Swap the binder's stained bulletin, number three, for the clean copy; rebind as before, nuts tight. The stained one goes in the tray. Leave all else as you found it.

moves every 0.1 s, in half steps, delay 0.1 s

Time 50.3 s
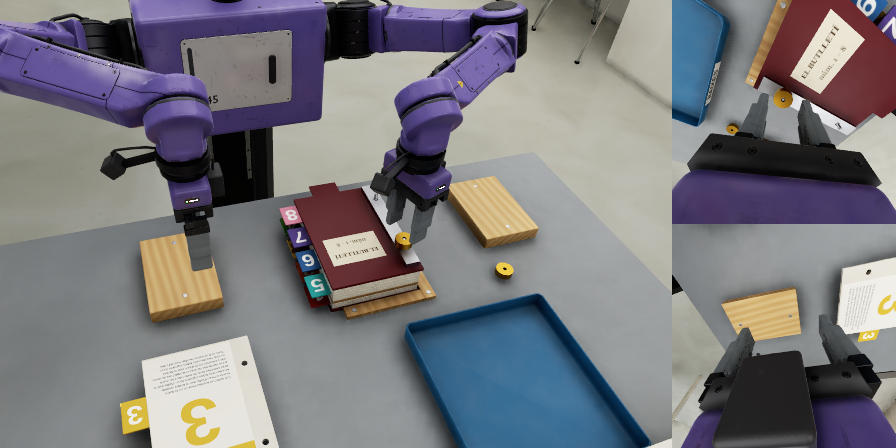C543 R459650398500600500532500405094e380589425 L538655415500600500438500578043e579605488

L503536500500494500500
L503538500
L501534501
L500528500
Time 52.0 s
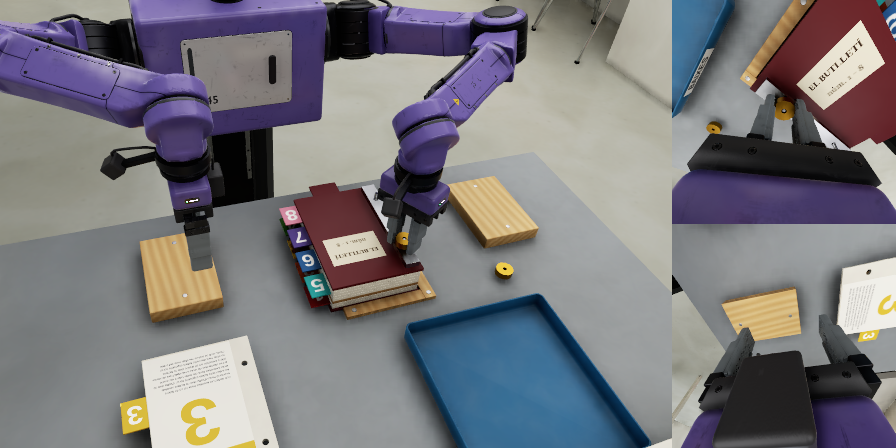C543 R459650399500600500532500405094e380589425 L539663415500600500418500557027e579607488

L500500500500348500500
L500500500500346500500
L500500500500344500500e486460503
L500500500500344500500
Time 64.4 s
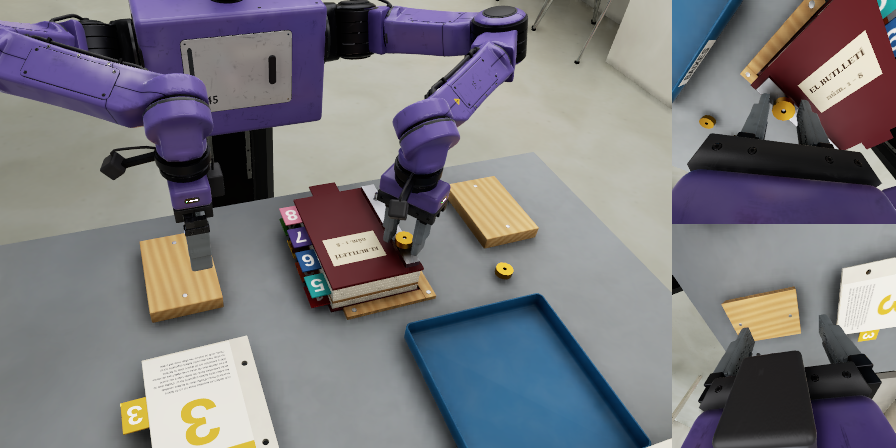C543 R459650398500600500532500405094e380589425 L538663415500600500422500563040e579607488

L500498500500482500500
L500500500500420500500e496482501
L500500500500376500500
L500500500501356499500e492466503
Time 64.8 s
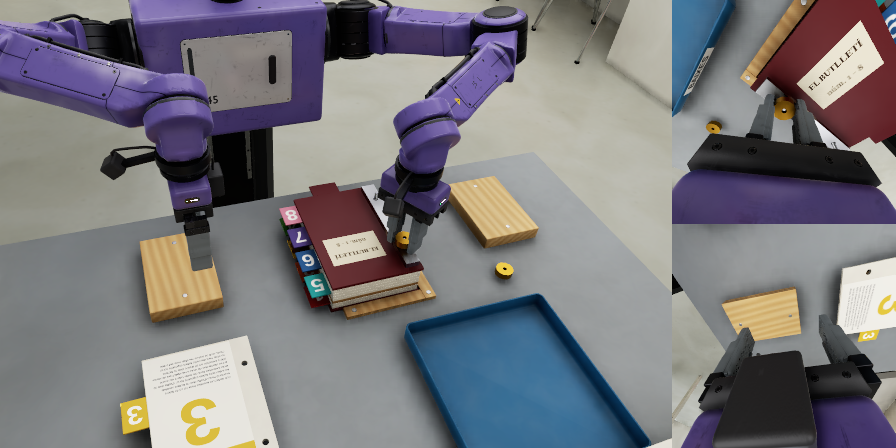C543 R459650399500600500532500405094e380589425 L539663415500600500418500557028e579607488

L500500500501348499500
L500500500501346499500
L500500500501344499500e486460503
L500500500501344499500
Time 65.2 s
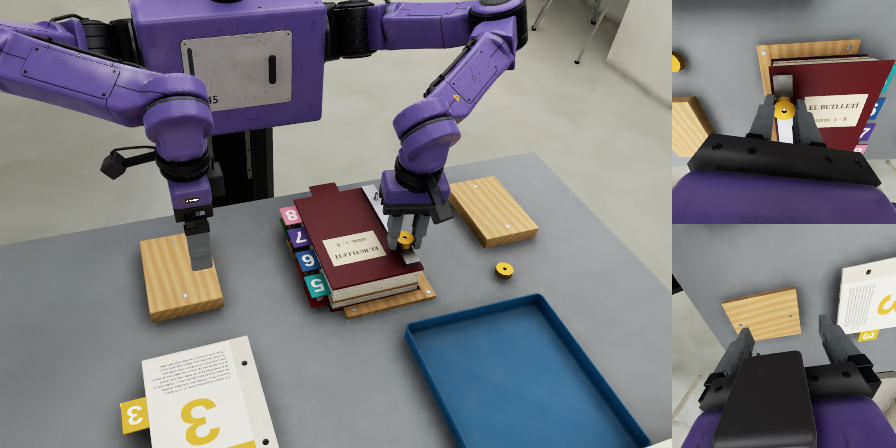C543 R459650399500600500532500405094e380589425 L539663415500600500402500481028e578602489

L500500500501344499500
L500500500501344499500e482458502
L500500500501344499500
L500500500501344499500
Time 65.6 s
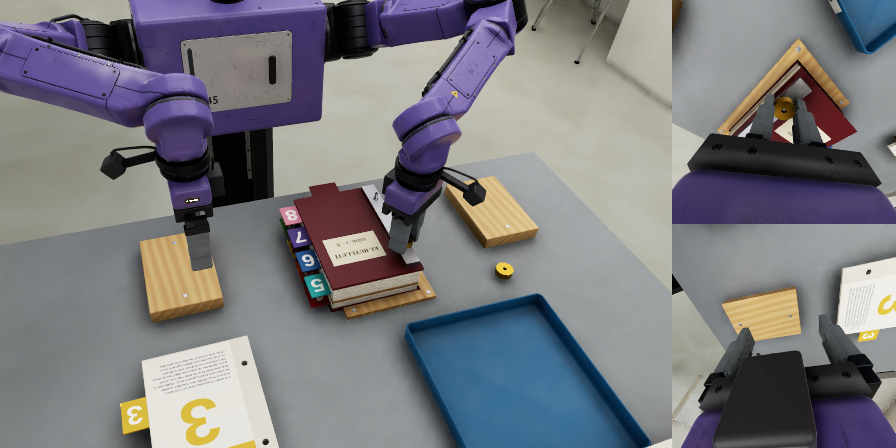C543 R459650399500600500532500405094e380589425 L538663415499600500448500414028e575595489

L501500501501344499500e472452501
L501500501501344499500
L501500501501346499500
L501500501501346499500e460450498
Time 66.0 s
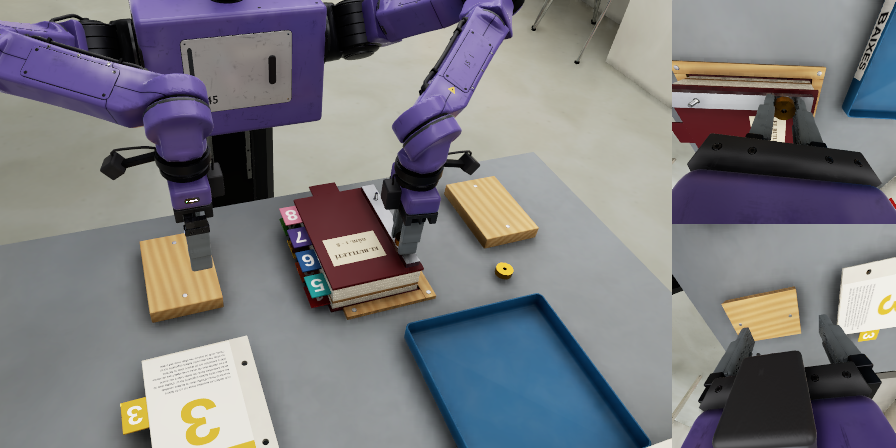C543 R459650399500600500532500405094e380589425 L538663415500600499528499404028e572588490

L501500501503344500500
L501500501503344500500
L501500501503344500500e449452495
L501500501501344499500
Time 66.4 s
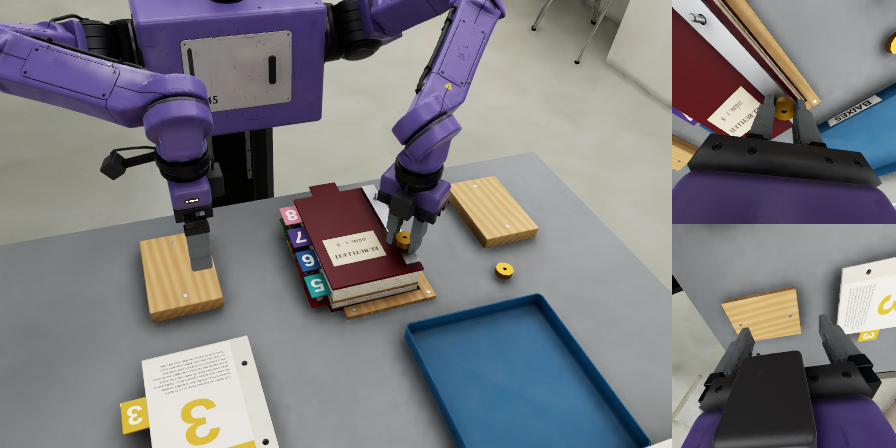C543 R459650398500600500532500405094e380589425 L538663415500600500590500456028e565580489

L500500500501344499500
L500498500501344499500e436454494
L500498500501344499500
L500498500501344499500
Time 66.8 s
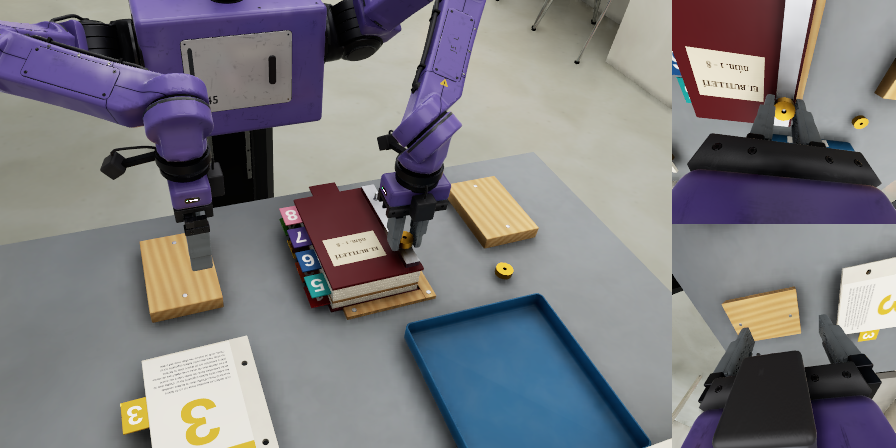C543 R459650399500600500532500405094e380589425 L538663415499600500593501536027e556572489

L501498501501346499500e426464490
L501498501501346499500
L501498501501346499500
L503498500501352499500e423480487
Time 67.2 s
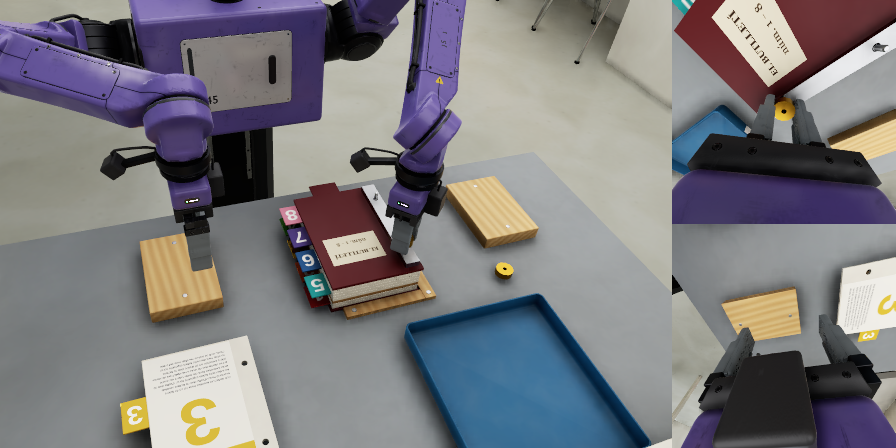C543 R459650398500600500532500405094e380589425 L538663415499600499537501593027e545566488

L503498500501390499500
hold
L501498501501472499500
hold
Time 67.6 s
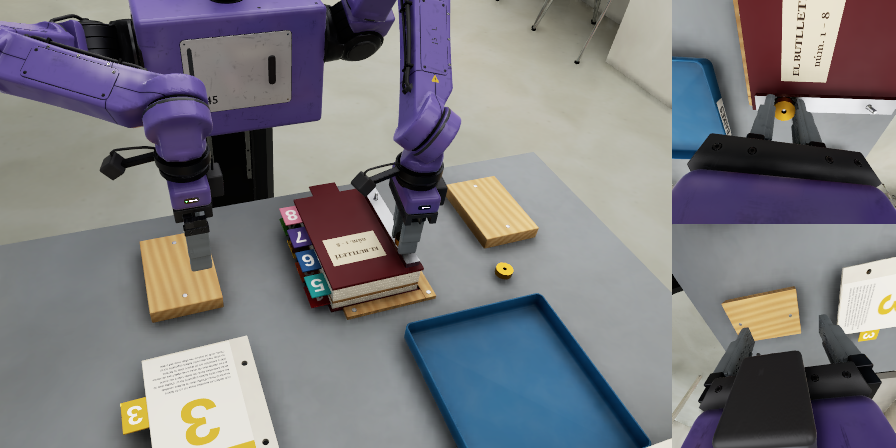C543 R459650399500600500532500405094e380589425 L538663415499600499481501598027e535564487

hold
hold
L501498501501546499513
L501498501501594499500
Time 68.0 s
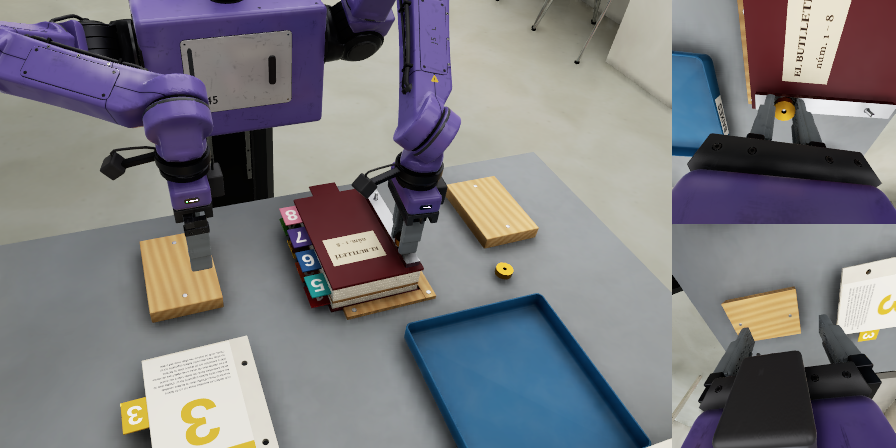C543 R459650398500600500532500405094e380589425 L538663415499600499479501598027e535564486

L500500500501632499500e569520509
L500502500500648500500
L500502500500652500500
L501500499500654500500
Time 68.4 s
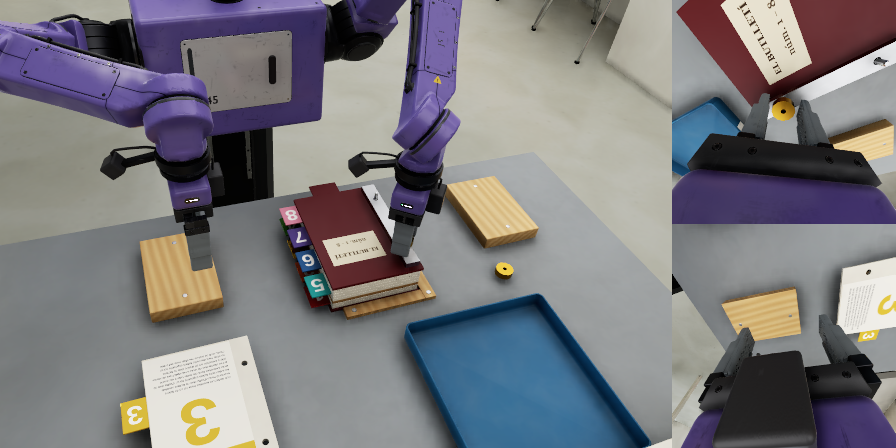C543 R459650399500600500532500405094e380589425 L538663415500600500543500590040e543566487

L500500500500654500500e575540508
L500498500500654500500
L500500500499654501500
L501500499499654501500e565548507
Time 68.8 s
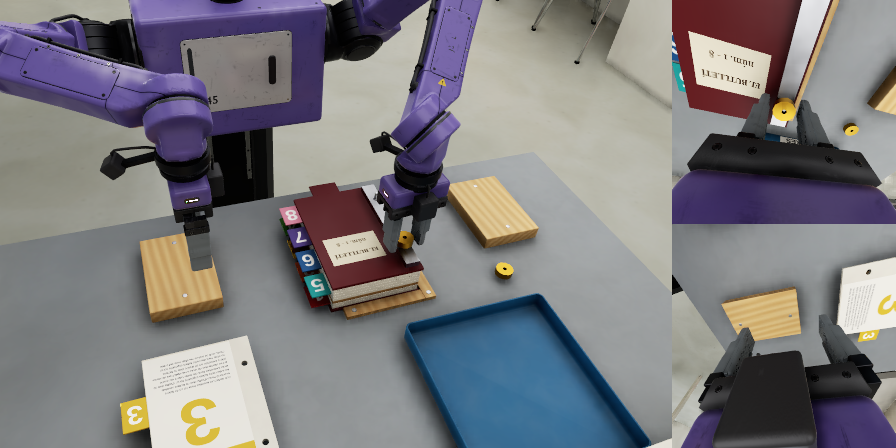C543 R459650399500600500532500405094e380589425 L538663415500600500596500530040e554571489

L500500500499654501500
L501498499500654500500e558554503
L500498500500656500500
L500500500500656500500
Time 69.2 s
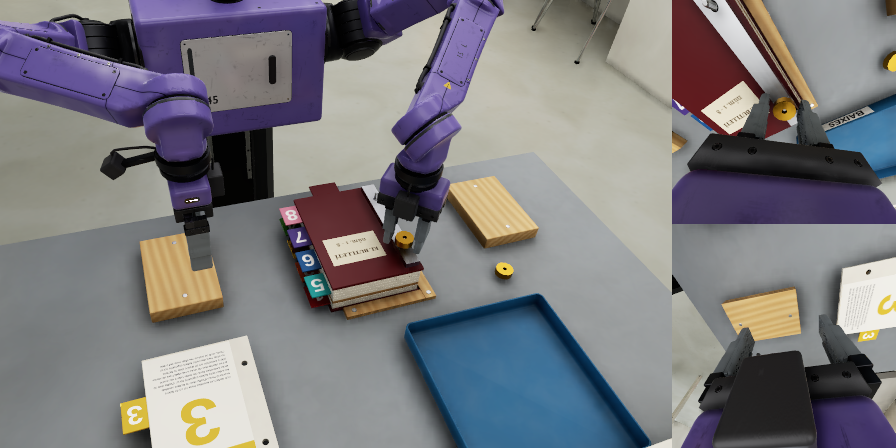C543 R459650399500600500532500405094e380589425 L538663415500600500586500450040e564579489

L501500501500656500500
L501500501499654501500e538552501
L500500500499654501500
L500500500499654501500
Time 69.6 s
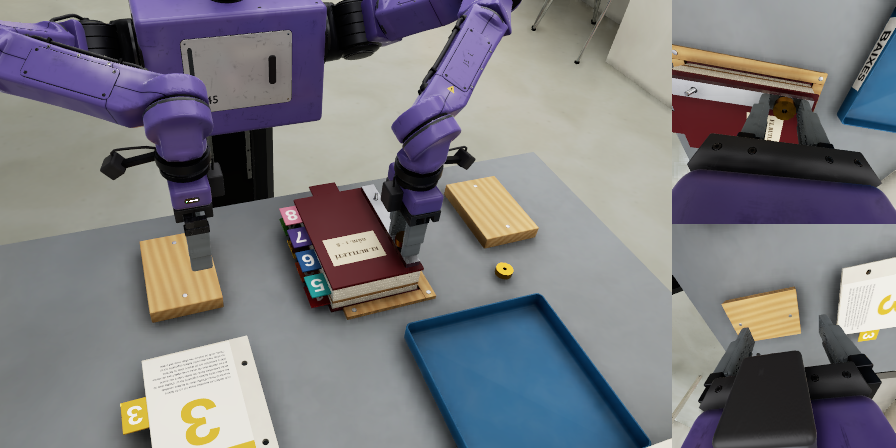C543 R459650399500600500532500405094e380589425 L538663415500600500521500402040e570586489

L501500499499654501500e527550498
L500500500500656500500
L500500500500656500500
L500500500499656501500e520548497
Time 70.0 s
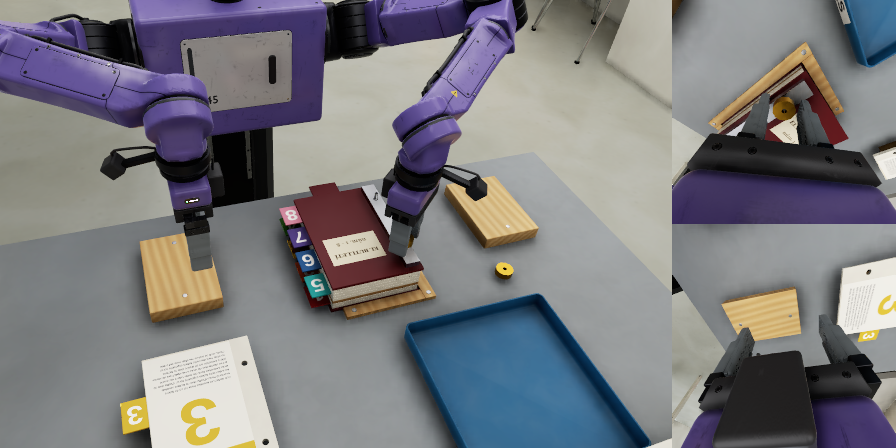C543 R459650399500600500532500405094e380589425 L538663415500600500442500418040e575594489

L500500500499654501500
L500500500499654501500
L500500500499654501500e514544497
L500500500499656501500
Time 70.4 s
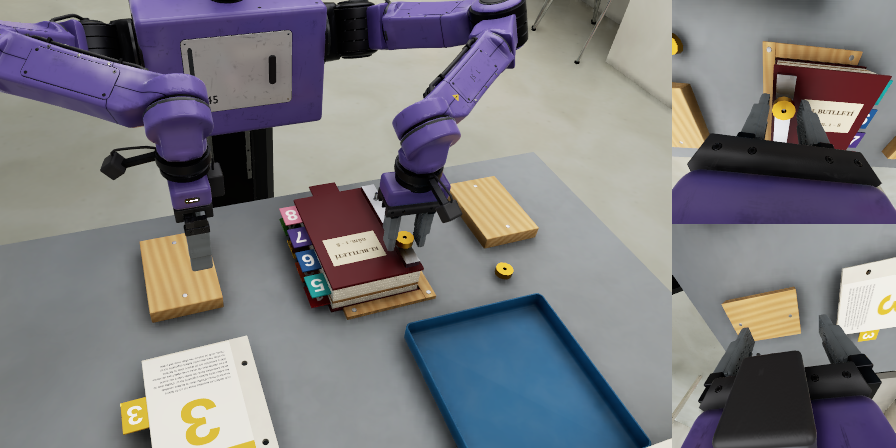C543 R459650399500600500532500405094e380589425 L539663415500600500401500487040e578601489

L500500500500656500500
L500500500500648500500e508540497
L500500500500610500500
L500500500500556500460
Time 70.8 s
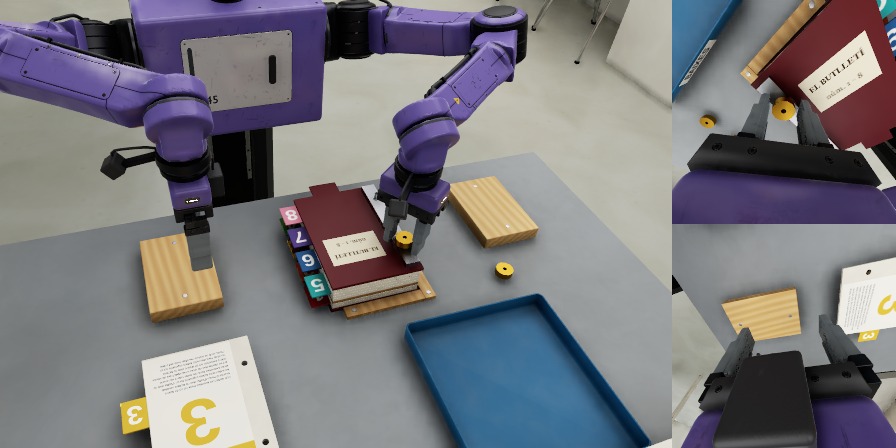C543 R459650399500600500532500405094e380589425 L538663415500600500422500563040e579607488

L500498500500482500500
L500498500500418500500
L500498500500376500500e494468506
L500498500500356500500
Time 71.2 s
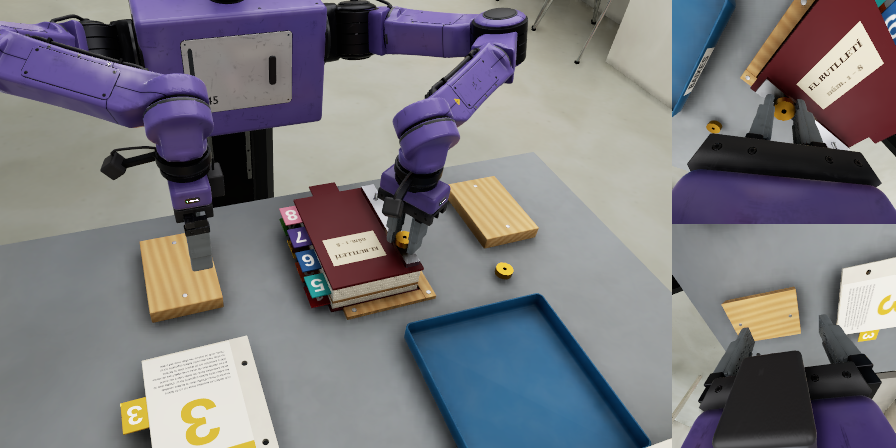C543 R459650398500600500532500405094e380589425 L539663415500600500418500557028e579608488

L500498500500348500500
L500498500500346500500e489460503
L500498500501344499500
L500498500501344499500e486460503
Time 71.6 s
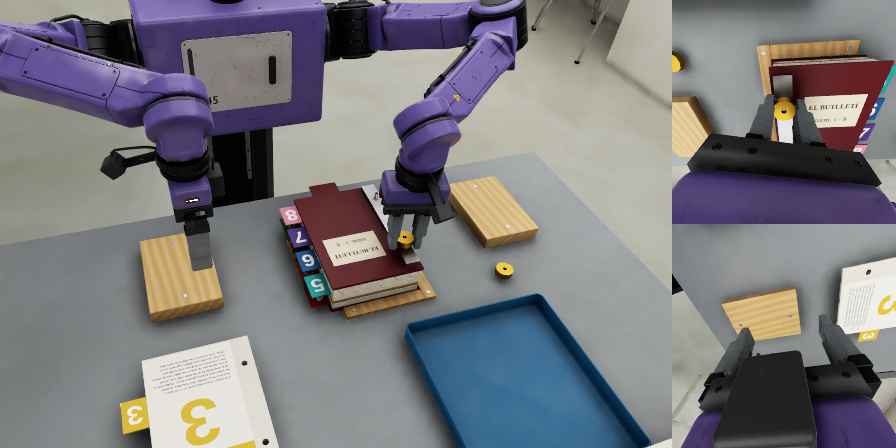C543 R459650399500600500532500405094e380589425 L539663415500600500402500481028e578602489

L500498500501344499500
L500498500501344499500
L500498500501344499500e479456502
L500498500501344499500
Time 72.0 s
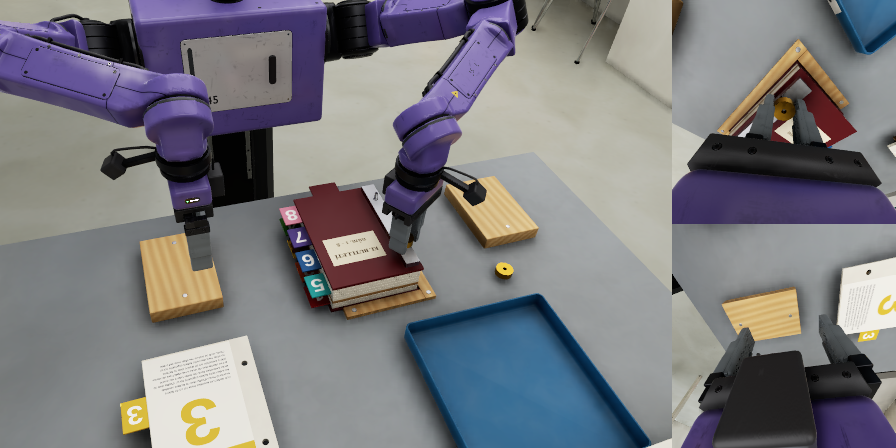C543 R459650399500600500532500405094e380589425 L539663415499600500448499414028e576595489

L500498500501344499500
L500498500501344499500e469452501
L500498500501344499500
L500498500503346500500
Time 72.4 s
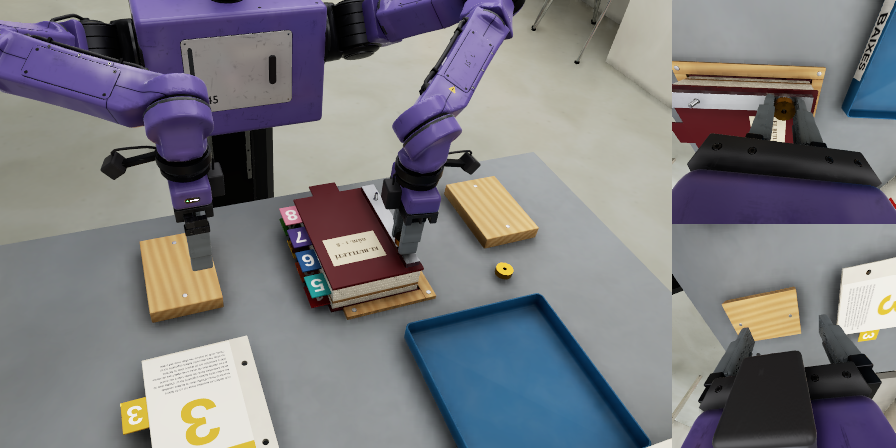C543 R459650399500600500532500405094e380589425 L539663415500600499528499404028e572588490

L500498500503346500500e458450498
L500498500503344500500
L500498500501344499500
L500498500501344499500e446450495
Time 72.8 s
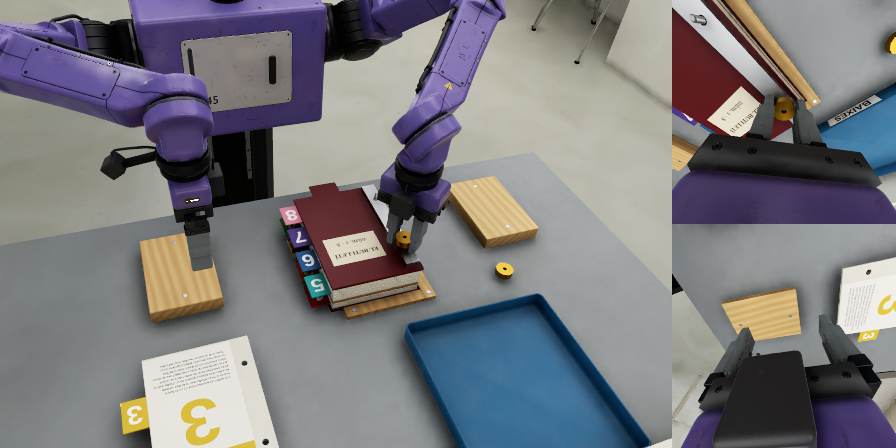C543 R459650399500600500532500405094e380589425 L538663415500600500590500456028e565580490

L500498500500344500500
L500498500500344500500
L500498500500344500500
L501498501501344499500e429462493
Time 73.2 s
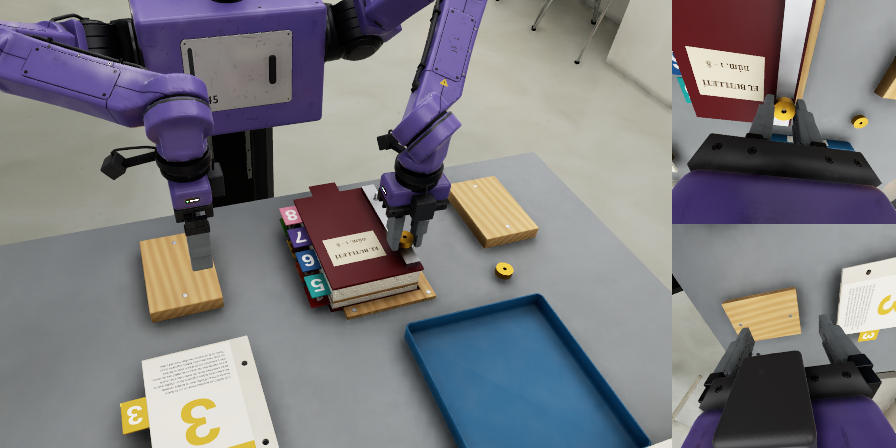C543 R459650399500600500532500405094e380589425 L538663415500600500593500536028e556572489

L501498501501346499500
L501498501501346499500
L501498501501346499500
L501498501501352499500e423478487
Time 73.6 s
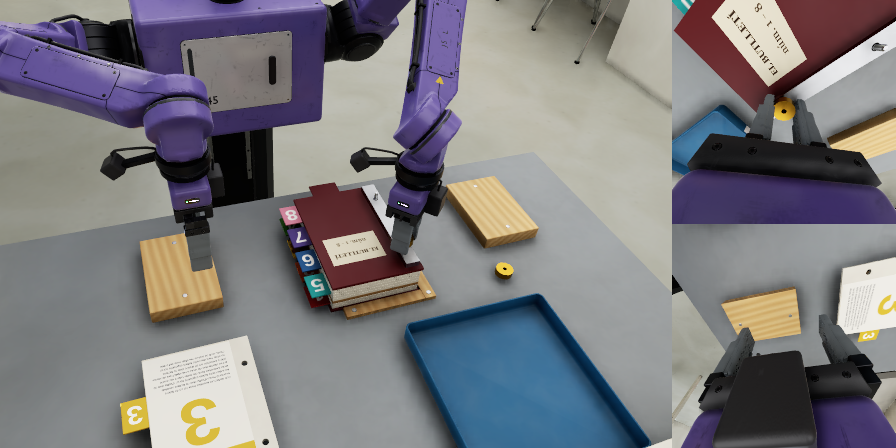C543 R459650398500600500532500405094e380589425 L538662415499600500537500593028e545567488

L503498500500390497500
hold
L501498501501472499500
hold
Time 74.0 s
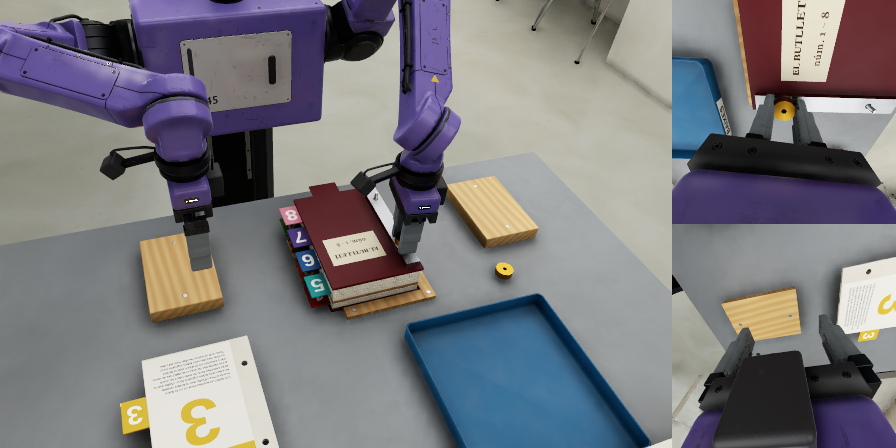C543 R459650398500600500532500405094e380589425 L538662415500600500481500598028e536564487

hold
hold
L501498501500542500512
L501498501500584500500
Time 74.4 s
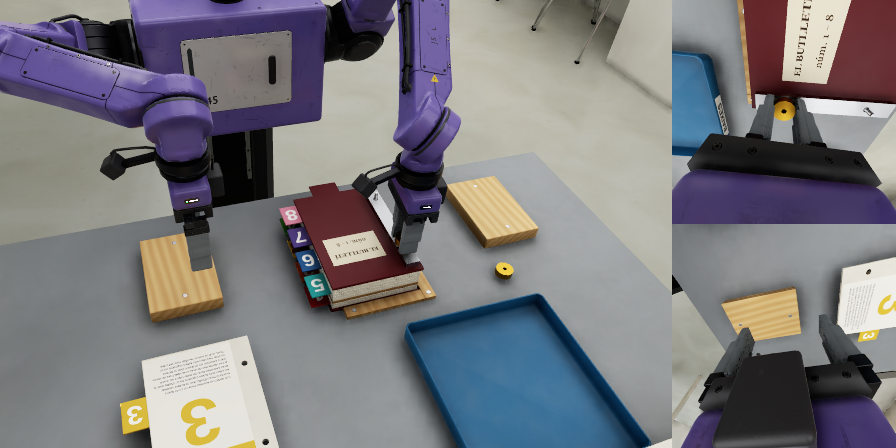C543 R459650398500600500532500405094e380589425 L538662415500600500479500598028e535564486

L500498500500618500500e564516509
L500500500500632500500
L500502500500638500500
L500500500500640500500e572532509
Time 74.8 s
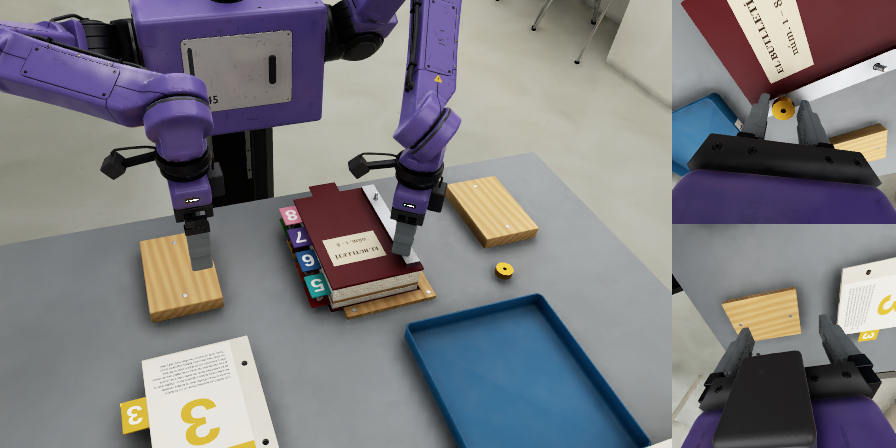C543 R459650399500600500532500405094e380589425 L539662415500600500537500593040e542565488

L500500500500640500500
L501500499500638500500
L501500499499638501500e565540507
L501500499499638501500
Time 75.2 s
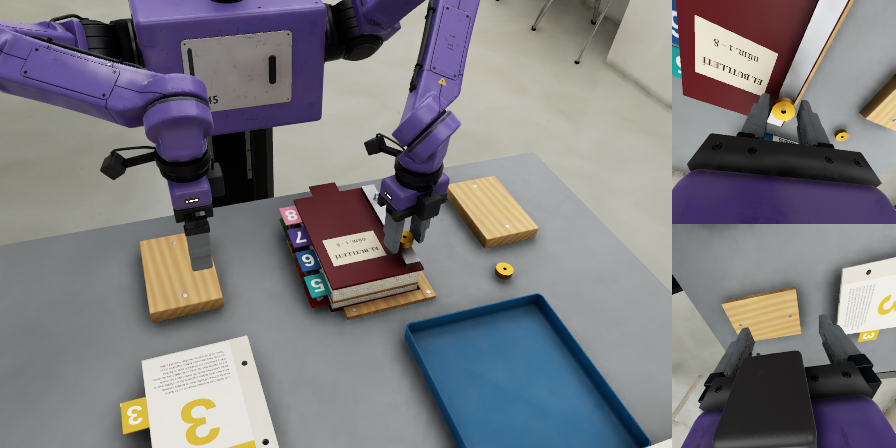C543 R459650399500600500532500405094e380589425 L538662415500600500590500543040e553570489

L500500500499640501500
L501500501500640500500e554548505
L500500500500640500500
L500498500500638500500
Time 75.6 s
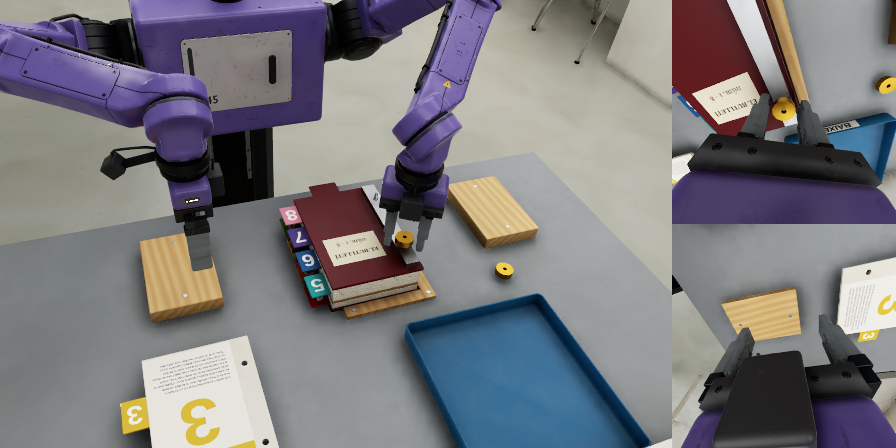C543 R459650399500600500532500405094e380589425 L538662415500600500596500470040e562577489

L500498500500638500500e542548502
L500500500499638501500
L500500500499640501500
L501500501499632501500
